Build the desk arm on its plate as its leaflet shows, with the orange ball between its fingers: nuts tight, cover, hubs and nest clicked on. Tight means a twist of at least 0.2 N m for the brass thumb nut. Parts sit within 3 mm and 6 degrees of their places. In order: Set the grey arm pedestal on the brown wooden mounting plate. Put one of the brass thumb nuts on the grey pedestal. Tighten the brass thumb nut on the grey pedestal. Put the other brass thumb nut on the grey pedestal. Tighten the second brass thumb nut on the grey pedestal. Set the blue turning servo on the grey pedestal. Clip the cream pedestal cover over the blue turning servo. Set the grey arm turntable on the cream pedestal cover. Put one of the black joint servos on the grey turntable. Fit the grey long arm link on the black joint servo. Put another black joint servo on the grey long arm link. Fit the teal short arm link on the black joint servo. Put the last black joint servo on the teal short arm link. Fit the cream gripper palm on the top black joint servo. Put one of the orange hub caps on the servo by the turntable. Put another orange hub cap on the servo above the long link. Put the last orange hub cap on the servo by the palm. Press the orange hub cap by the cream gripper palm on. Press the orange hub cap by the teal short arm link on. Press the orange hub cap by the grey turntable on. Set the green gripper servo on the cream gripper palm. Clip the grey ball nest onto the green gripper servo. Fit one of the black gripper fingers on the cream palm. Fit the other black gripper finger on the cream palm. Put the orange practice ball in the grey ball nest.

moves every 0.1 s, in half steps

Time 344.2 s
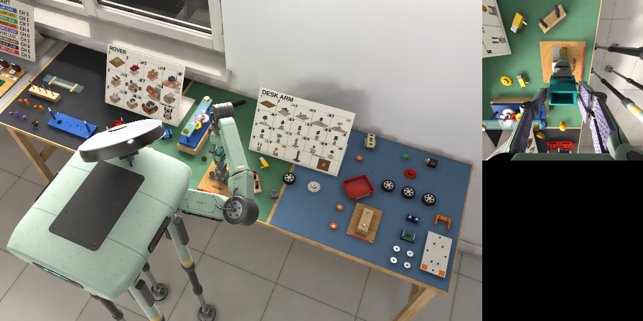C555 R469863510487599506459500409055e492828421

R504474498
R509446501500502500497
R519430514501506502500e498470520
R529434533501514502491e501466534
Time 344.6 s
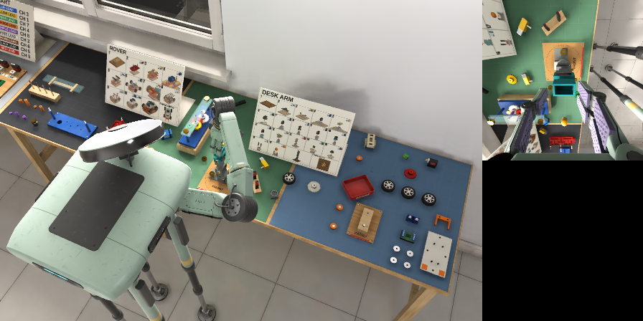C555 R471854511487599507457500410052e492824423

R540460559502524504500
R545494576502532506492
R543520582502534506500
R539534581504536505494
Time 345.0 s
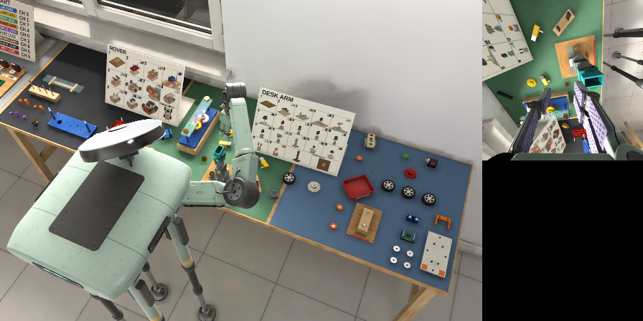C555 R480850526485598510439499421041e493818434

R535542578506536504500
R536546580505536502500e514506544
R537544582505536502500e515508550
R537540582505534502500e513508551
